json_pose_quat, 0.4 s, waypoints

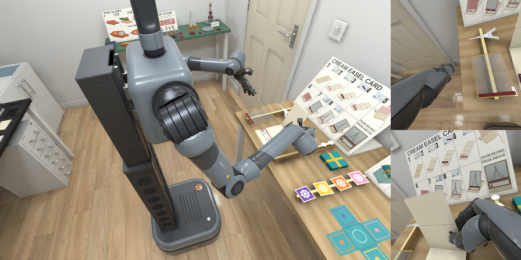R 635 -45 58, 1 83 -56, 98 -11 -15, 0, tips 17 39 123, 24 52 124, 6 50 124, -14 43 56. L 464 227 102, -34 -31 -89, -80 -40 45, 28, tips 58 -103 74, 33 -143 96, 6 -153 101, -22 -144 97. Base. Camera 38 -568 778, 13 68 -72, 96 -26 -8
{"right": {"position": [0.635, -0.045, 0.058], "rotation": [0.359, -0.682, -0.561, -0.303], "gripper": 0.000, "thumb": [0.017, 0.039, 0.123], "index": [0.024, 0.052, 0.124], "middle": [0.006, 0.050, 0.124], "ring": [-0.014, 0.043, 0.056]}, "left": {"position": [0.464, 0.227, 0.102], "rotation": [0.227, 0.833, -0.500, -0.070], "gripper": 0.028, "thumb": [0.058, -0.103, 0.074], "index": [0.033, -0.143, 0.096], "middle": [0.006, -0.153, 0.101], "ring": [-0.022, -0.144, 0.097]}, "base": [0.000, 0.000, 0.000]}

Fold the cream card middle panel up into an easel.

{"right": {"position": [0.633, -0.045, 0.050], "rotation": [0.272, -0.633, -0.605, -0.398], "thumb": [0.020, 0.056, 0.116], "index": [0.023, 0.043, 0.121], "middle": [0.006, 0.041, 0.119], "ring": [-0.013, 0.043, 0.056]}, "left": {"position": [0.471, 0.236, 0.106], "rotation": [0.231, 0.836, -0.493, -0.065], "thumb": [0.059, -0.103, 0.074], "middle": [0.006, -0.152, 0.102], "ring": [-0.022, -0.145, 0.096]}}
